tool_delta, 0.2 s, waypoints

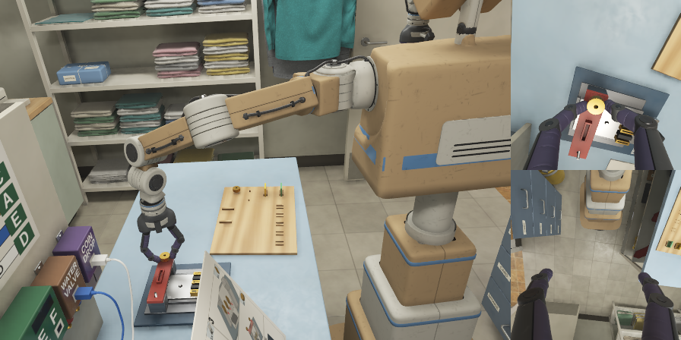R 457 387 1211, 0 100 0, -99 0 -10, 126, tips 0 -74 146, 0 74 147. L -273 701 786, 0 100 0, 94 0 33, 21, tips 0 20 146, 0 -18 147. Base. Camera 780, -3 50 86, 100 5 0

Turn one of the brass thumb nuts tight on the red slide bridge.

R500500500500500500500 L500500500500500543483t500471486i500536479 B500500500
